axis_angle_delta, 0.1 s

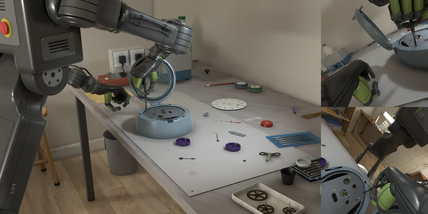R 409 -76 117, -10 5 -99, -99 12 11, 0, tips 17 36 106, 19 53 109, 6 45 62, -10 43 56, -22 42 50. L 450 79 26, 22 -29 -93, -91 29 -31, 3, tips 17 -34 107, 18 -60 107, 6 -43 74, -10 -40 66, -21 -39 59. Base. Camera -620 -997 554, 73 60 -33, 62 -78 -4

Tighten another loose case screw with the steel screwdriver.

right position: 0.1 0.0 -0.4; rotation: 0.00 0.00 -1.00 15.5; gripper: 0.0; thumb: 0.3 1.9 -1.2; index: 0.5 -1.9 -1.6; middle: 0.0 0.0 0.0; ring: 0.0 0.0 0.0; little: 0.0 0.0 0.0
left position: 0.0 0.0 0.0; rotation: 1.00 -0.03 0.01 0.1; gripper: 0.3; thumb: 0.0 0.0 0.0; index: 0.0 0.0 0.0; middle: 0.0 0.0 -0.1; ring: 0.0 0.0 0.0; little: 0.0 0.0 0.0
base: 0.0 0.0 0.0
